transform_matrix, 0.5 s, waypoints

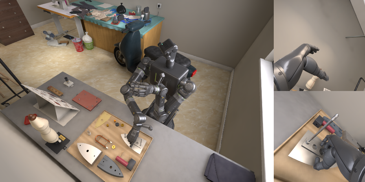R 567 122 14, 0 0 -100, 97 23 0, 29, tips 16 16 107, 16 78 108, 6 43 74, -10 40 67, -22 39 59. L 462 3 508, 53 -83 16, -69 -54 -49, 96, tips 15 12 123, 21 -106 124, 4 -106 125, -13 -107 122, -28 -104 102. Base. Camera 889 399 1088, -51 -44 -74, -67 74 3
right matrix: -0.225 0.974 -0.002 0.567 0.974 0.225 0.000 0.122 0.000 -0.002 -1.000 0.014; gripper: 0.029; thumb: 0.016 0.016 0.107; index: 0.016 0.078 0.108; middle: 0.006 0.043 0.074; ring: -0.010 0.040 0.067; little: -0.022 0.039 0.059
left matrix: -0.491 -0.689 0.534 0.462 -0.150 -0.537 -0.830 0.003 0.859 -0.487 0.160 0.508; gripper: 0.096; thumb: 0.015 0.012 0.123; index: 0.021 -0.106 0.124; middle: 0.004 -0.106 0.125; ring: -0.013 -0.107 0.122; little: -0.028 -0.104 0.102
base: 0.000 0.000 0.000

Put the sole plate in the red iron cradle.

right matrix: -0.217 0.976 -0.001 0.567 0.976 0.217 0.002 0.122 0.002 0.000 -1.000 0.011; gripper: 0.025; thumb: 0.017 0.021 0.107; index: 0.017 0.072 0.107; ring: -0.011 0.040 0.067; little: -0.021 0.039 0.059
left matrix: -0.491 -0.688 0.535 0.463 -0.156 -0.535 -0.830 0.003 0.857 -0.491 0.155 0.508
